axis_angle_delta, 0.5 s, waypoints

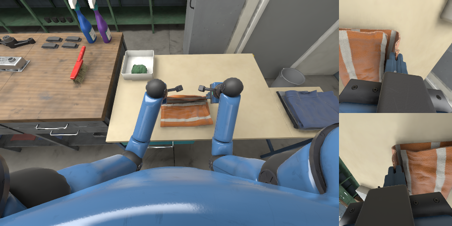R 513 -247 915, 46 6 -88, -89 3 -46, 4. L 523 -2 915, 46 -12 -88, 89 -3 46, 4. Base. Camera 96 -4 1511, 48 -3 -88, -6 -100 0

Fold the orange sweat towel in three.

right position: -3.9 0.1 -1.4; rotation: -0.04 -1.00 0.01 2.7; gripper: 0.6
left position: -3.9 0.1 -1.4; rotation: -0.07 -1.00 0.01 3.4; gripper: 0.0
base: 0.0 0.0 0.0
